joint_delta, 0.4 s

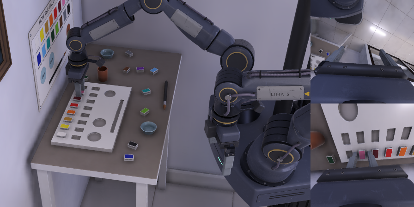R joints 23 54 4 61 -26 60 11, 581 -409 28, 0 0 -100, 34 94 1, 32. L joints -28 -17 -12 123 -23 80 22, 261 241 270, 0 0 -100, 0 100 0, 110. Torso joints 529. Base. Camera 643 1154 1209, -17 -76 -62, -98 20 3

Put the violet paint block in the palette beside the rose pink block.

R513435504553503509473500 L500499500500500500500500 B500500500
